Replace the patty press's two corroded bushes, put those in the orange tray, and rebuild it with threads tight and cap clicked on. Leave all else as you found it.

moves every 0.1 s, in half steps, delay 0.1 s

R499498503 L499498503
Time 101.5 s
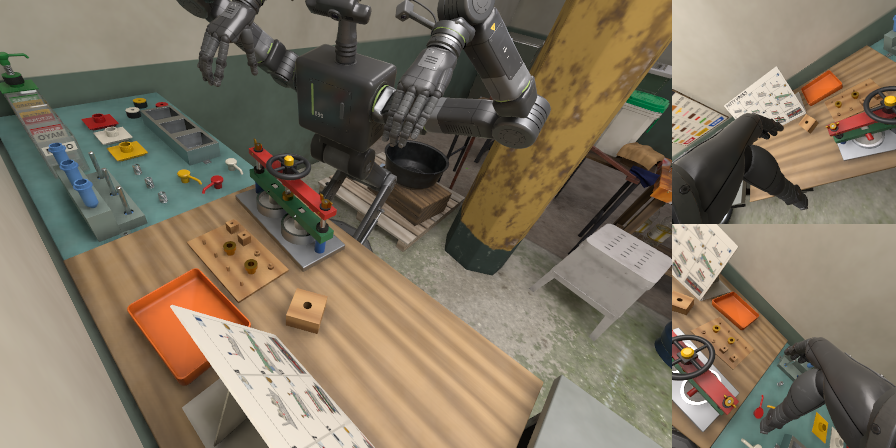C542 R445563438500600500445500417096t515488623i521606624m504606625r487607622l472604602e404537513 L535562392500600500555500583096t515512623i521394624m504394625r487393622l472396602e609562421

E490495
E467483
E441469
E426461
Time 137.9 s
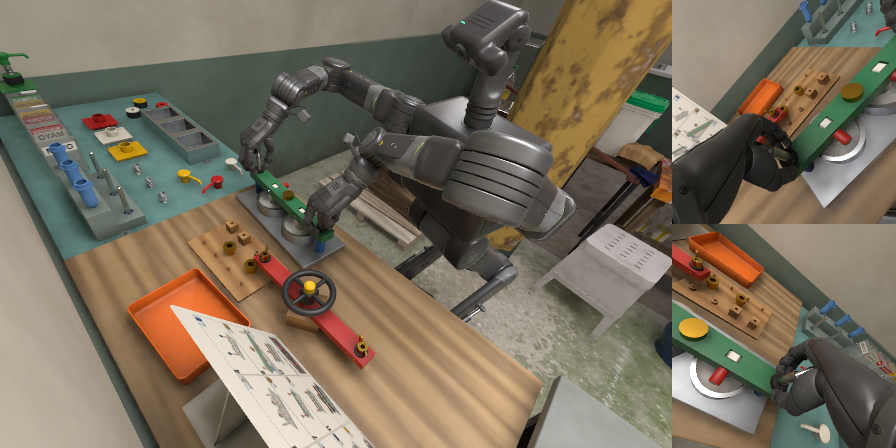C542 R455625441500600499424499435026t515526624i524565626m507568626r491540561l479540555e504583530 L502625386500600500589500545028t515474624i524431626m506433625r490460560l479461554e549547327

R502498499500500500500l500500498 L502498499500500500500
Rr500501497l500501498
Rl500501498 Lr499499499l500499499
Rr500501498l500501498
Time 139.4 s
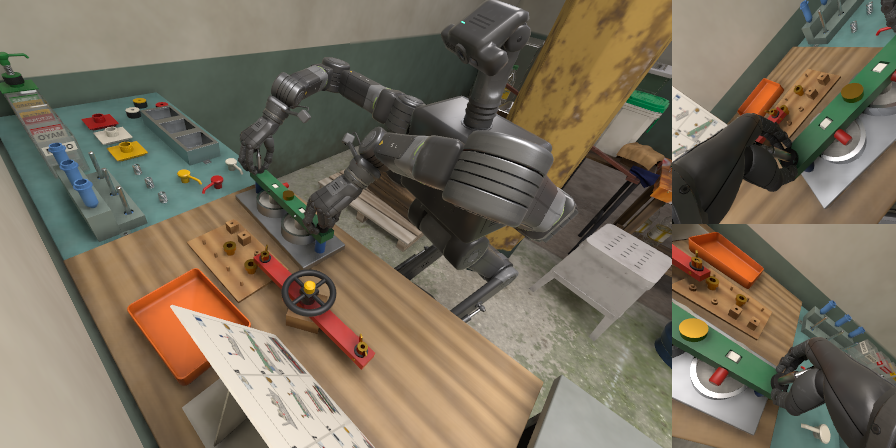C542 R455625441500600499424499435025t515526624i523565625m506567626r490543556l478542551e504583529 L502625386499600500589500545028t515475625i524431626m506433625r490458556l478459551e549547327

hold
hold
hold
hold
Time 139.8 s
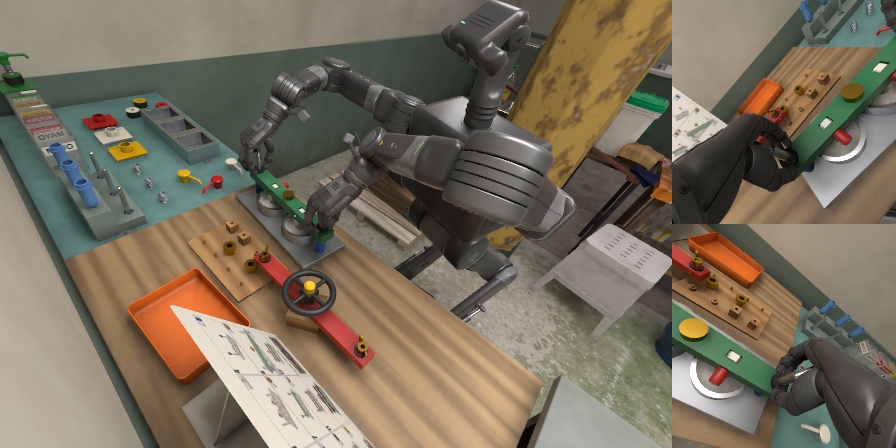C542 R455625441500600499424499435025t515526624i523565625m506567626r490543556l478542551e504583529 L502625386500600500589500545028t515475625i524431626m506433625r490458556l478459551e549547327

hold
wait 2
R502496500 L502498500500502500500
R501496502502498500500
L502496500
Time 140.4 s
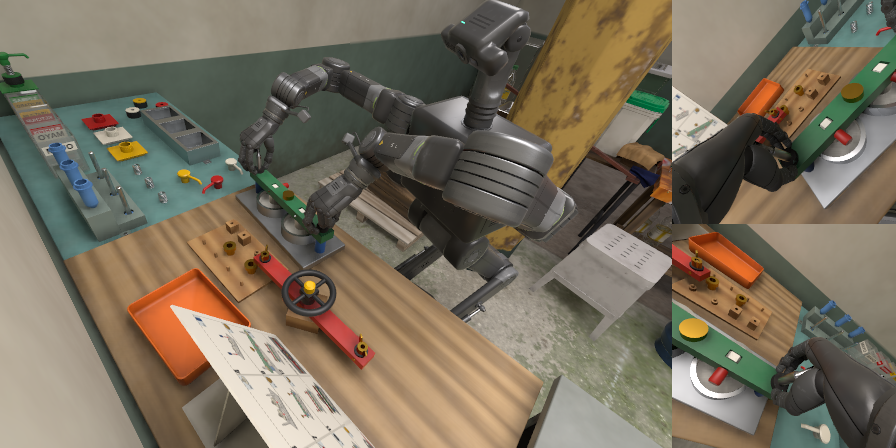C542 R455625441500600499424499435025t515526624i523565625m506568626r490543556l478542551e504583529 L502625386500600500589500545028t516475625i524432626m506433625r490458556l478459551e549547327

R501494502 L504496501500502500500
L504494501
R502492500
R504492501 L502492499
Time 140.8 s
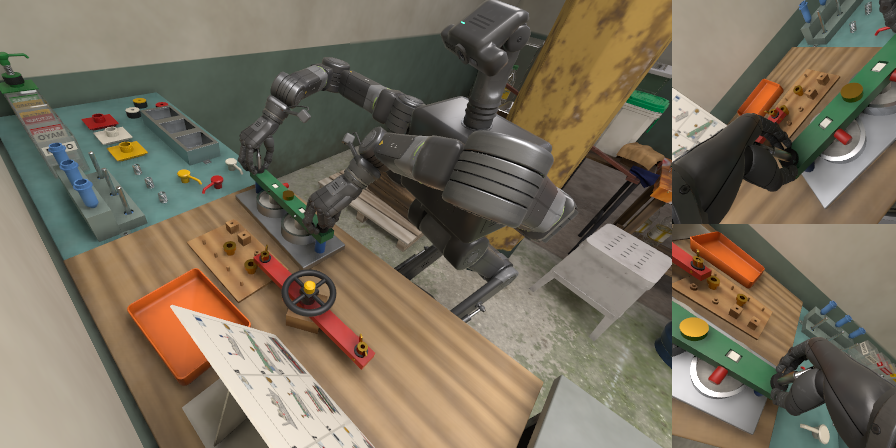C542 R455625441500600500425500434025t516527624i524565625m506568626r490543556l478542551e504583529 L502625386500600500589500545024t516473624i524431626m506436624r490458556l478459551e549547327

R504488501 L502488500
R502474500t500511497m500496499 L502474500
R502456500t500508498i499494499 L502460499t502487497m500506499r500499499l500499500
R502442499t500509498 L502446499
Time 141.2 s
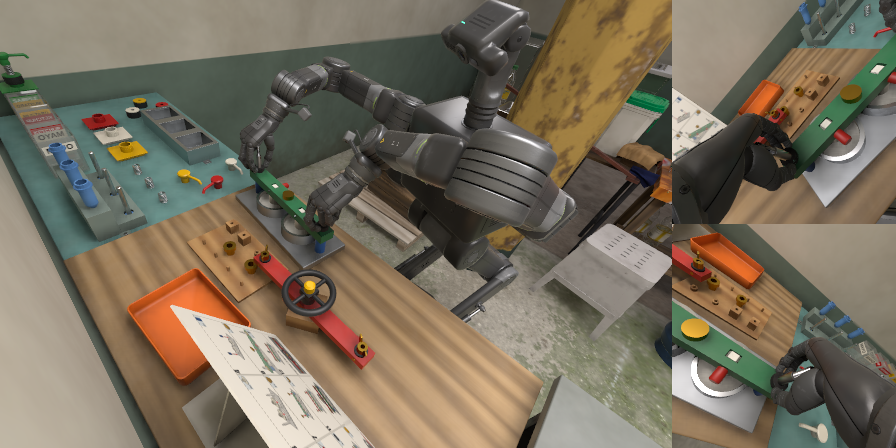C542 R455622441500600500425500434022t516528624i524564625m506565625r490543556l478542551e504582529 L503622386500600500590500544022t514472624i524435626m506436624r490458556l478459551e551545327

R502436499t500510497i499493498 L502440500
R502434499t500512497i499492498m500494498 L502438500
R502434500t500508498i499494498m500496499 L502438500e522472501
R502436500 L502438500e524470502
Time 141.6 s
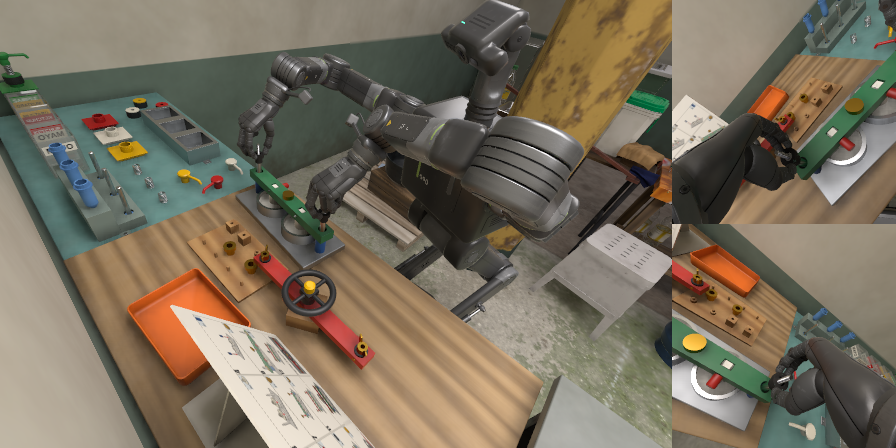C542 R455610441500600500424500434022t516528624i524563625m506565625r490543556l478542551e502580528 L503611386500600500590500544021t515472624i524435626m506437625r490457556l478458551e555540326

R502434499t501510497 L502438499
R502436490t501512497i499494498m500495498 L505440495500498500500
R499442477500498500500t501513497i499493498m500494498 L507440487500496500500
R493466453500496502500 L519450472500490500500
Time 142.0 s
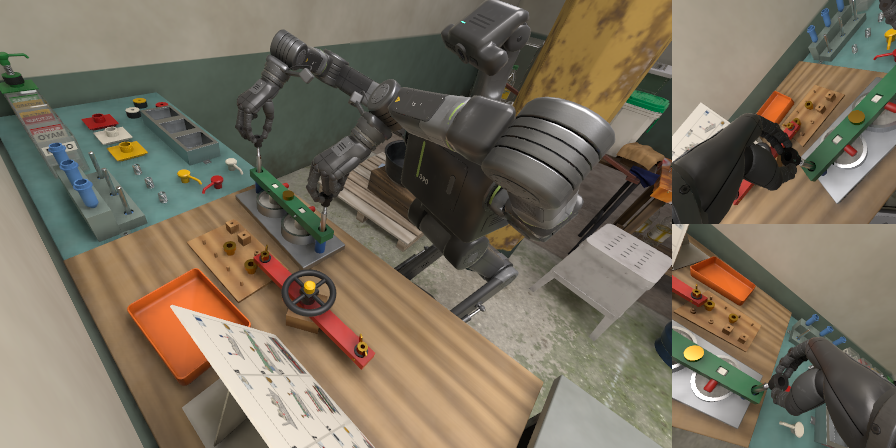C542 R455598440500600500424500434022t516528624i523563625m506565625r490543556l478542551e499576524 L503599386500600500589500545021t516472624i524435626m506437625r490457556l478458551e560536326

R488490431497496503500e466478454 L530460456500482500500
R483514409497494503500 L542478438500472500500
R482526399495494503500 L549490426500468500500e549490467
R481534394495492505500 L556500417500464500500e555494462
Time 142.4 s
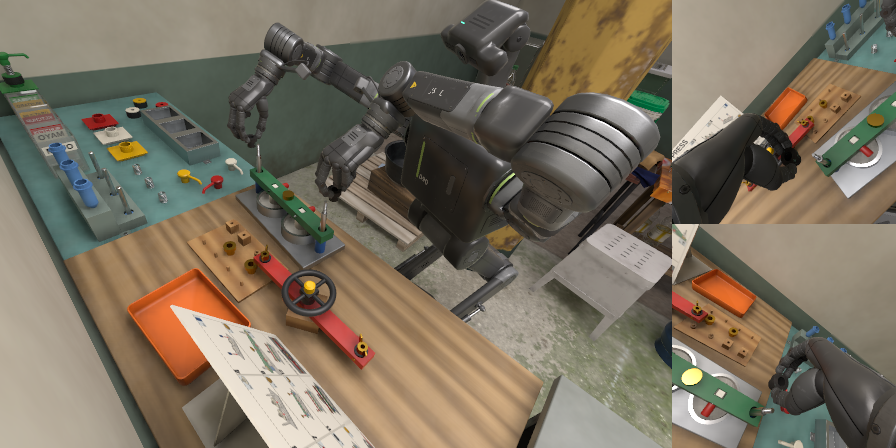C542 R452597426498600498427498432021t516528624i524563625m506565625r490543556l478542551e491572514 L509593377500600500582500557021t516472624i524435626m506437625r490457556l478458551e568534320

R481536394495492505500 L559500414500462500500e558498459
R481534396495492505500 L558502418500464498500e555504462
R481534394495492505500 L552500424499468498500
R481536394495494505500 L542502440499474498500
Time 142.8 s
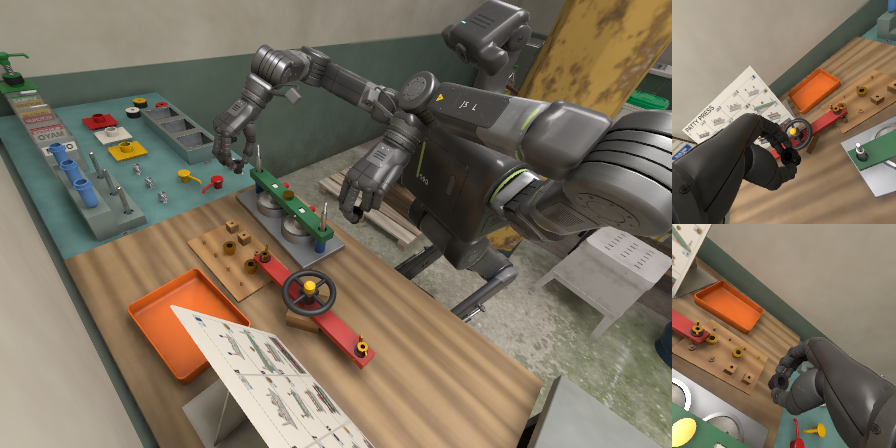C542 R448605405496600495431494428021t516528624i524563625m506565625r490543556l478542551e483572499 L519593361500600501566500575021t516472624i524435626m506437625r490457556l478458551e580534312

R481536394494494507500 L529500460498482500500t502486496m500506497
R479536394494492507500 L516498479500490500500
R479534394495492505500 L508498494500496500500
R479534394495492505500
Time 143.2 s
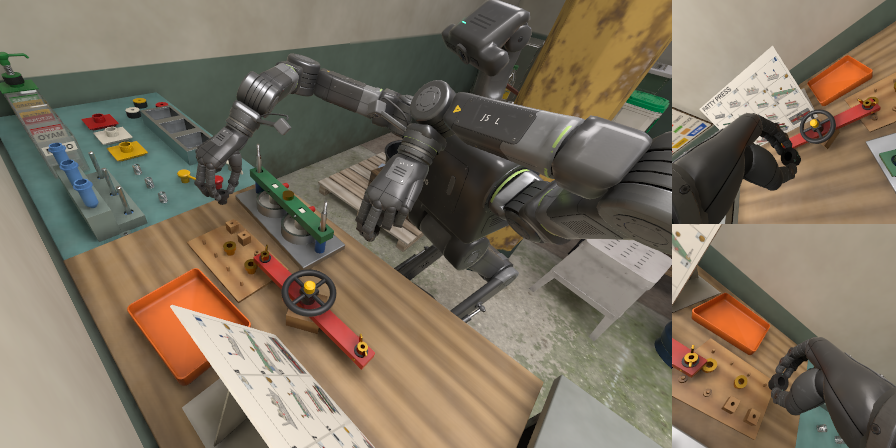C542 R443612384493599492435490425021t516528624i524563625m506565625r490543556l478542551e477575482 L524594353500600500558500582021t516472624i524435626m506437624r490457556l478458551e583535309

R481534396495492505500
R481536396494492507500
R481534396494494507500
R479534396495494505500t502513496
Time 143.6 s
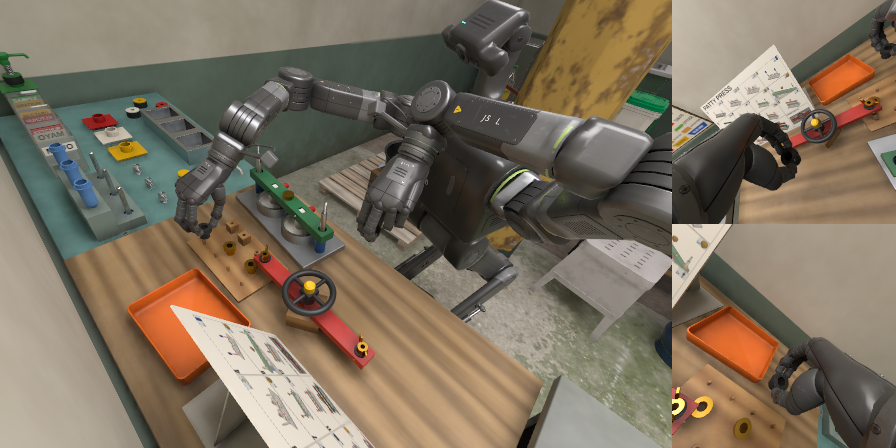C542 R439619363491599488439486422021t516528624i524563625m506565625r490543556l478542551e476580463 L524594353500600500557500582021t516472624i524435626m506437624r490457556l478458551e583535309

R480534400495492505500
R481538411495494505500
R485542428495496505500
R490542456497498503500
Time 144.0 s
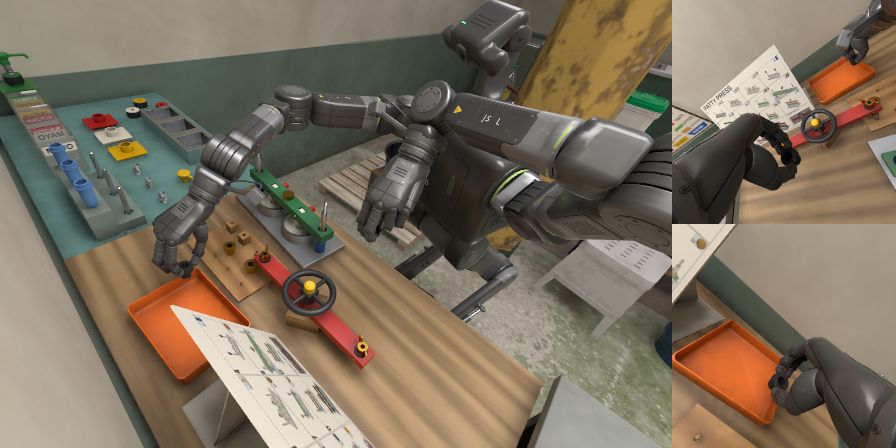C542 R436627344490598485443482420021t516528624i524563625m506565625r490543556l478542551e479585445 L524594353500600500557500582021t516472624i524435626m506437624r490457556l478458551e583535310

R495538480
R499524498
hold
hold
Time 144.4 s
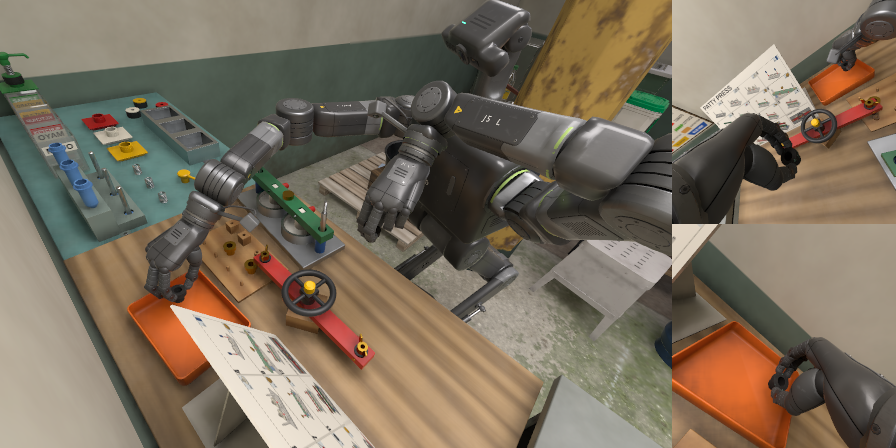C542 R435634340489598484444481419021t516528624i524563625m506565625r490543556l478542551e480588442 L524594353500600500557500582021t516472624i524435626m506437624r490457556l478458551e583535310

hold
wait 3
R501496504
hold
L501498504
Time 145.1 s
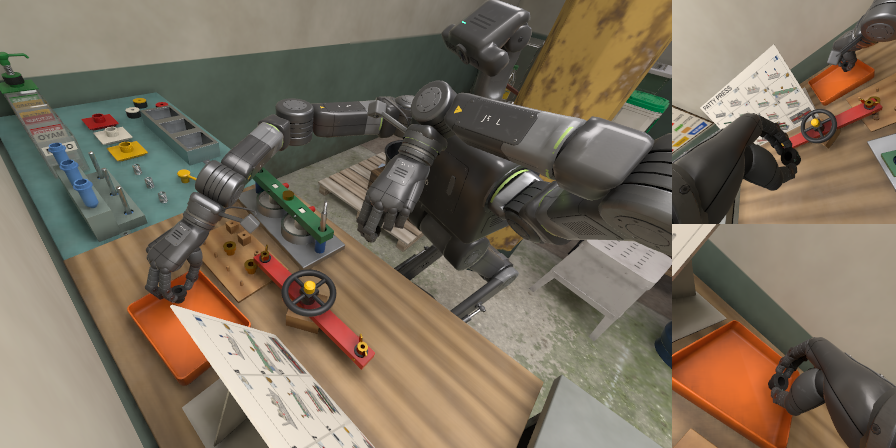C542 R434634340489598484444481420021t516528624i524563625m506565625r490543556l478542551e479588442 L524594353500600500557500582021t516472624i524435626m506437624r490457556l478458551e583535309

hold
hold
R501498502
R501508502
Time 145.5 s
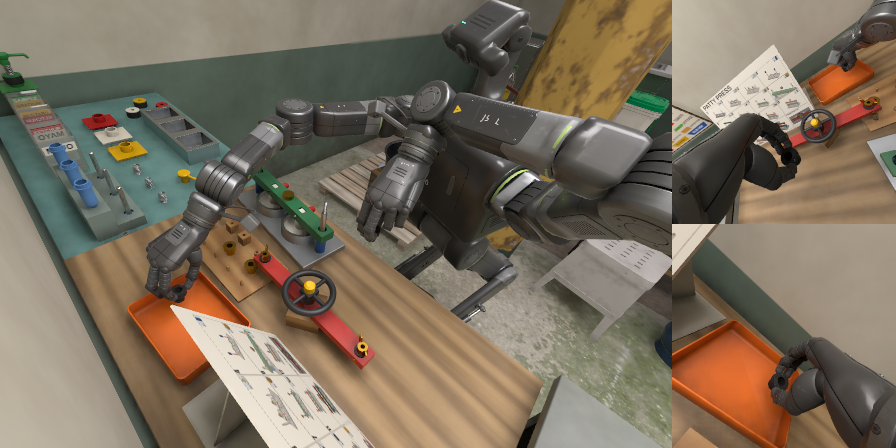C542 R434634340489598484444481420021t516528624i524563625m506565625r490543556l478542551e479588442 L524594353500600500557500582021t516472624i524435626m506437624r490457556l478458551e583535310

R501526502
R501540502
R504542501498498501500
R503532503t500506499i499496499m500497499
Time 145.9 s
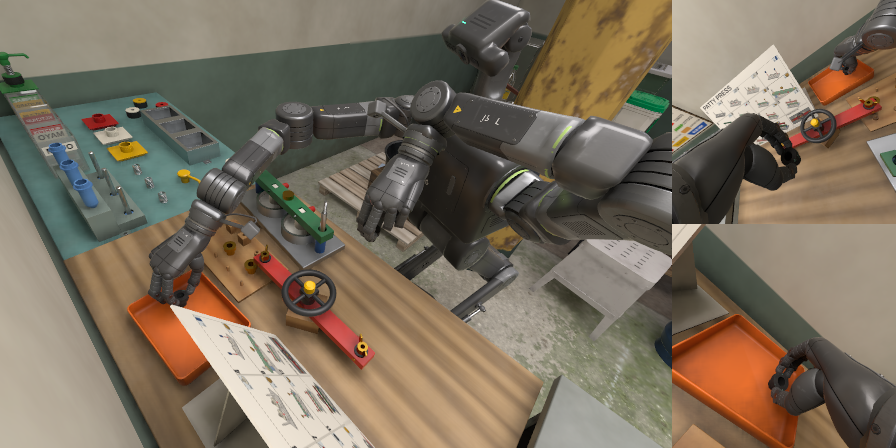C542 R435641340489598484444480419021t516528624i524563625m506565625r490543556l478542551e480592442 L524594353500600500557500582021t516472624i524435626m506437624r490457556l478458551e583535310

R501516502t500499500i500499500m500499500
Ri500501500m500501500
Rt500499500i500502500m500502500
Rt500499500i500503500m500503500
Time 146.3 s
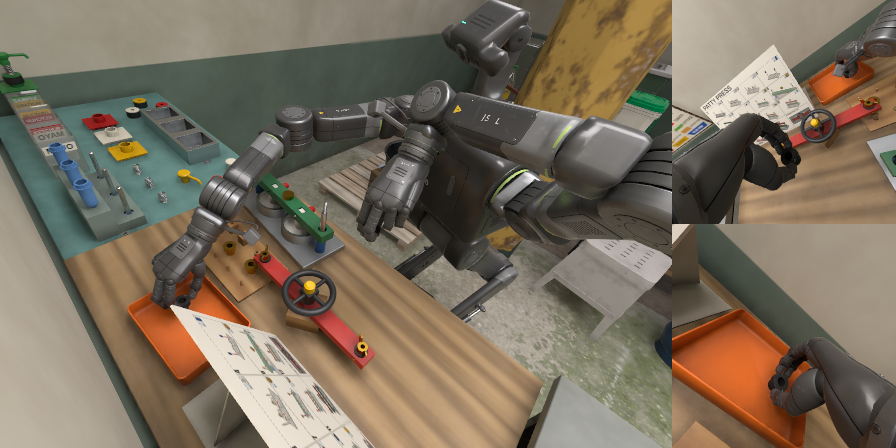C542 R435643340488598483445480419025t516526624i524565625m506566625r490543556l478542551e480593442 L524594353500600500557500582021t516472624i524435626m506437624r490457556l478458551e583535310

Rt500498500i500503500m500503500
Rt500495500i500507500m500506500r500498503l500499503
Rt499496500r500499503
Rt499497500i500505500r500498506l501498506
